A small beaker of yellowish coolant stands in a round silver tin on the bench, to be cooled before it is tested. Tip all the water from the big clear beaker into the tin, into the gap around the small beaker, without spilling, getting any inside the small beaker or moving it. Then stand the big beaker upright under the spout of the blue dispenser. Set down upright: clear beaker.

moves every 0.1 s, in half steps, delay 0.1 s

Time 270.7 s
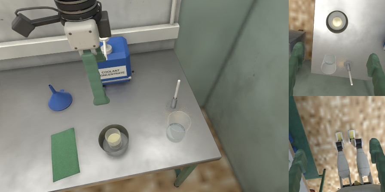C554 R490585199500600500519500402124e482501126 L472582322500600500482500598124e401497302

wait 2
L500500500e501514514
Le500522522
Le500522522
L501504506502506498500
L505510509503514494500e490520519
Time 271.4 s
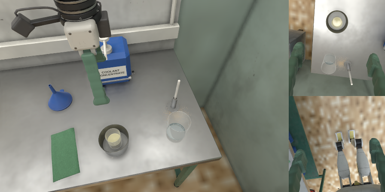C554 R490584199500600500519500402124e482500126 L472582322501600500482500598124e401501306

L509516513505524490500e479526524
L512522519509532487500
L517528526516542482500
L523534528520550478500
L527540527524556476500
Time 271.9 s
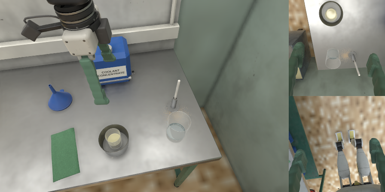C554 R490585199500600500519500402124e482501126 L476588327514599508512491599124e392510313

L532544523529560475500
L536546518535560475500
L539548514539556476500
L539550508545554476500
L542550502548550479500
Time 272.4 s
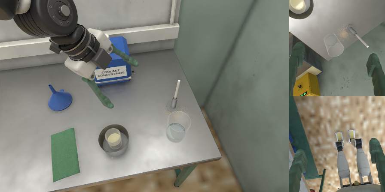C554 R490585199500600500519500402124e482501126 L485601332543588522555455571124e379531324

L547552495554546481500
L549554491558542482500
L550556485560534486500
L550554483559526490500
L540550484551518495500
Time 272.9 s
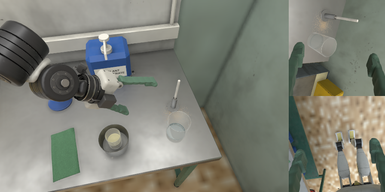C554 R490584199500600500519500402124e482500126 L498615330567563540563424513124e381555330

L529538487540510500500
L525528488532506501500e530618499
L523528486530504501500e525582494
L523526486530502501500e519558494
L515522489522500504500e517544496
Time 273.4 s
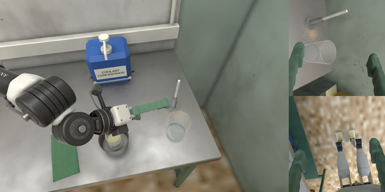C554 R490584199500600500519500402124e482500126 L506625326571547553563425481124e388582330

L509514493512500503500e511532495
L507508495508500503500e511526495
L507510495508500505500e516524498
L509506495508500503500
L509510493508500503500
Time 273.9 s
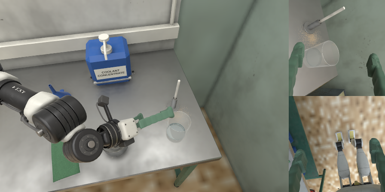C554 R490584199500600500519500402124e482501126 L509628324569543558566430473124e392589329

L507508495508500505500
L509508493508500505500e518510500
L511508491508500503500e518492502
L509508493510500503500e518482502
L505510494510500505500e518482504
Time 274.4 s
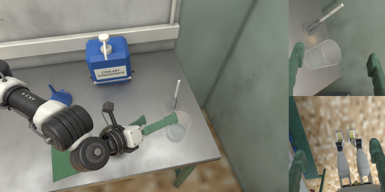C554 R490584199500600500519500402124e482500126 L511631322568541561568434469124e395591329

L507508495508500505500e522482502
L509510493506500505500e528484505
L509510493508500503500e530478501
L506510497510500505500e530480503
L508510497511500509500e524506496
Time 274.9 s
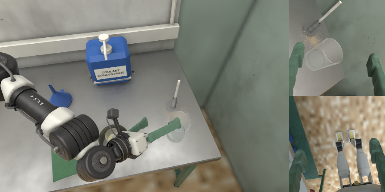C554 R490585199500600500519500402124e482501126 L514634321566539565571440464124e404585330

L511514493509498513500
L509526491509498515500
L509522491511498515500
L513514489511498515500
L511518489511498515500
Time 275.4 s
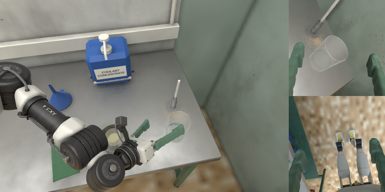C554 R490585199500600500519500402124e482501126 L516638319560540569579453459124e409598326

L511518491511498515500
L515516489510500517500e528532481
L518526486509502529500e525560468
L520530486510502539500
L513534487506504539500
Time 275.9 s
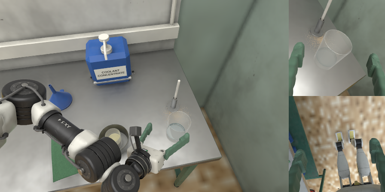C554 R490585199500600500519500402124e482501126 L521644316550546573586475456124e416613317

L511524491505506535500
L507516495503506526500
L504510496500504518500
L502506500501502510500
hold
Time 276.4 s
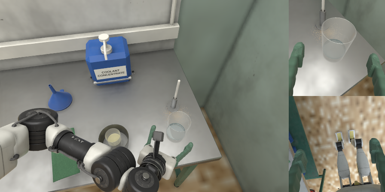C554 R490584199500600500519500402124e482501126 L523649314540556573588499452124e419624309

hold
hold
L503510508
L510520521
L518534538498502500500
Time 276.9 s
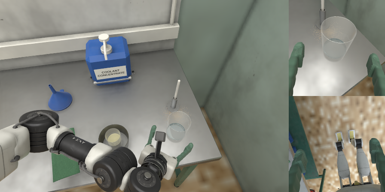C554 R490584199500600500519500402124e482501126 L523651315540556573588500452124e419624309

L527544549
L529550553
L529546553
L524540545
L519532534
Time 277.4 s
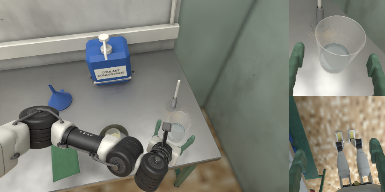C554 R490585199500600500519500402124e482501126 L531663329540556572588500452124e421620311

L514522523
L507514513
L503506506
hold
hold
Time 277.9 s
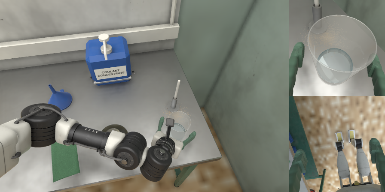C554 R490584199500600500519500402124e482501126 L533667333540556572587500451124e422619311

L500500498500500500460
L500500498500500500460
L500500500500500500460
L500500500500500500468
hold
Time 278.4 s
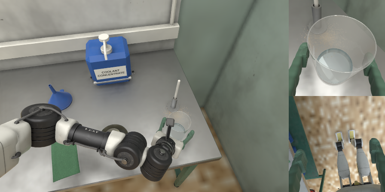C554 R490585199500600500519500402124e482501126 L533667333540556572587500451092e422619311

hold
hold
hold
L498492500
L494482495498498498497
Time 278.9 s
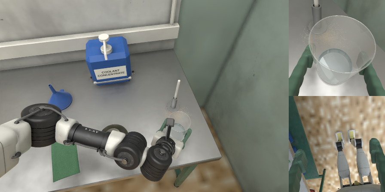C554 R490585199500600500519500402124e482501126 L533667333540556572587500451083e422620311

L485472488495496493500
L474470479491496489500
L463470472488494483500
L457472466484492476500
L458478462483492474500
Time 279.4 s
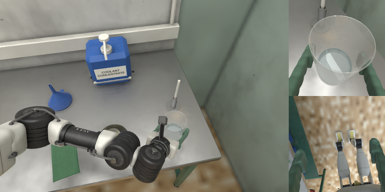C554 R490585199500600500519500402124e482501126 L527660328544558569588486455083e412624311

L460486460483492474500
L462490460481492474500
L462494462481494474500
L462498462480494476500
L462500462480494476500
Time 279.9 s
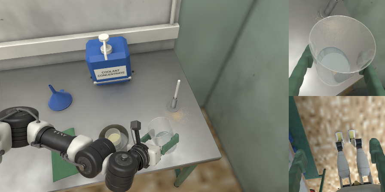C554 R490585199500600500519500402124e482501126 L515657317554558561584457466083e398623314

L465502466482494478500
L470502475486496482500
L474504477485498484500
L478506482489498489500e505440529
L483504486493498493500e516448524
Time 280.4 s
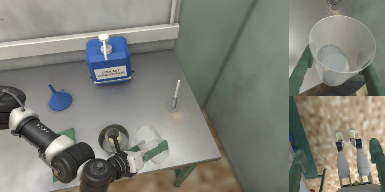C554 R490585199500600500519500402124e482501126 L507658309562556555575438477083e394606324

L487502491494498495500e513460515
L489504489494500495500e515468512
L487504491495500493500e521468510
L485504492495500493500e521472508
L486502495494498495500e520484504
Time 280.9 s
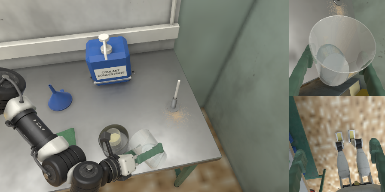C554 R490585199500600500519500402124e482501126 L503658307565555552572433482083e399596327

L486502495494498495500e522492500
L483504492493498491500e522500498
L479504492487498485500e510506497
L478504496488498483500e496506498
L484502500489498485500
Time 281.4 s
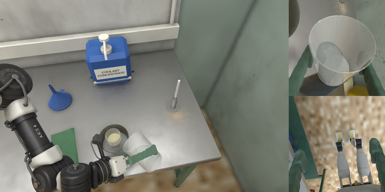C554 R490585199500600500519500402124e482501126 L498659304569553548565425489083e402595327

L492500501491498489500
L496502500495498491500
hold
hold
hold
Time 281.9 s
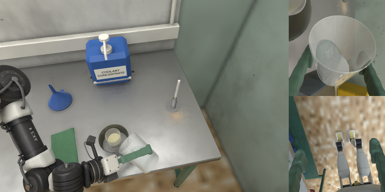C554 R490585199500600500519500402124e483500126 L496660304573550547559420494083e400596327

L500498500498500498500
L498500500496502496500
L496500502495502491500
L496500502491500489500
L496500502491500489500
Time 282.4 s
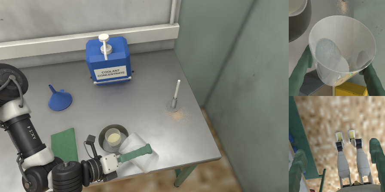C554 R490585199500600500519500402124e482500126 L496660305576548545555417496083e398594328

L496498502491502487500
L496496502491502487500
L498496502493500491500
L500496502497500494500
L500498500498500496500
